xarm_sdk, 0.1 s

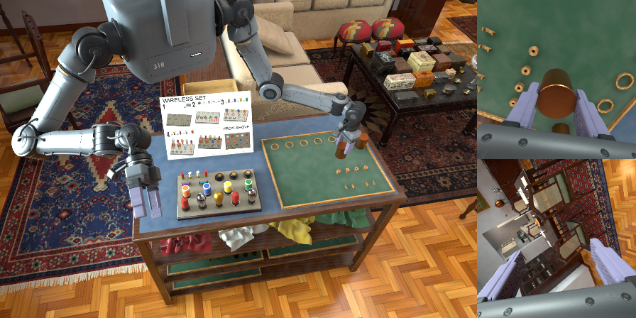R 525 -291 1295, 85 -22 -47, -37 38 -85, 94. L 382 615 939, 0 0 -100, -100 9 0, 50. Base. Camera 1038 -324 2030, -57 33 -75, 50 86 0
right.set_servo_cartesian([524.5, -291.2, 1295.2, -119.0, 14.0, -112.1])
right.set_gripper_position(850)
left.set_servo_cartesian([381.8, 614.8, 938.6, -180.0, -0.1, -95.1])
left.set_gripper_position(453)
base.move(0.0, 0.0, 0.0)

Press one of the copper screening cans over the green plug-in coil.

right.set_servo_cartesian([524.9, -291.0, 1295.3, -119.0, 14.1, -112.1])
left.set_servo_cartesian([381.0, 607.3, 942.7, -180.0, -0.1, -95.1])
left.set_gripper_position(401)
base.move(-0.2, -0.2, 0.0)
